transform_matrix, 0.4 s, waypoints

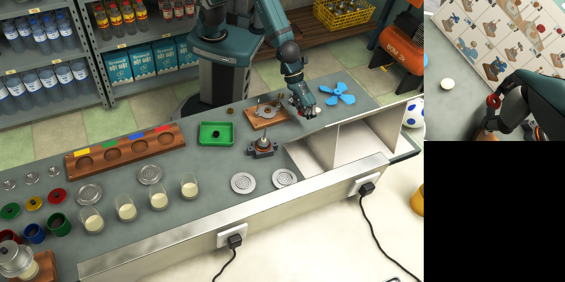R 373 496 849, 0 0 -100, 56 83 0, 15, tips 17 26 107, 17 67 108, 6 44 63. Base. Camera 1287 560 1784, -56 -26 -79, -42 91 0
matrix: -0.831 0.556 0.000 0.373 0.556 0.831 0.003 0.496 0.001 0.002 -1.000 0.849; gripper: 0.015; thumb: 0.017 0.026 0.107; index: 0.017 0.067 0.108; middle: 0.006 0.044 0.063
base: 0.000 0.000 0.000

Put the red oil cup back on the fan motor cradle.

matrix: -0.754 0.656 -0.003 0.414 0.656 0.754 -0.001 0.426 0.002 -0.002 -1.000 0.863; gripper: 0.000; thumb: 0.017 0.028 0.105; index: 0.018 0.060 0.106; middle: 0.006 0.045 0.063
